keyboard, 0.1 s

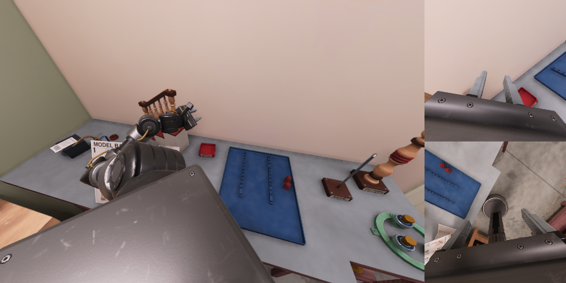R 395 193 20, 0 100 0, 50 0 -87, 110. L -83 404 657, 46 32 83, 52 66 -54, 37. Base. Head 60 42. Camera 758, 0 67 74, 100 0 0

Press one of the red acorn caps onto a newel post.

L> d22 f3 s7 k1 l1
